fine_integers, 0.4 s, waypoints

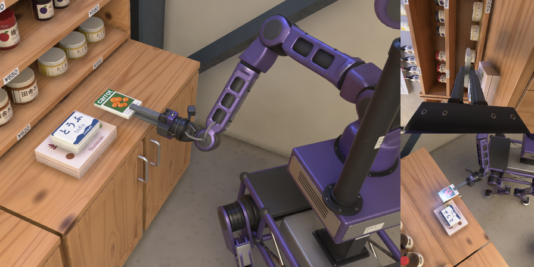R 482 462 109, 72 69 1, 1 1 -100, 11. Camera -609 753 1097, 66 -31 -69, -35 -93 8
48221,46186,10950,-14644,6237,-6316,1072

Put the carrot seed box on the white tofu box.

45104,54867,12950,-14764,6151,-6257,1
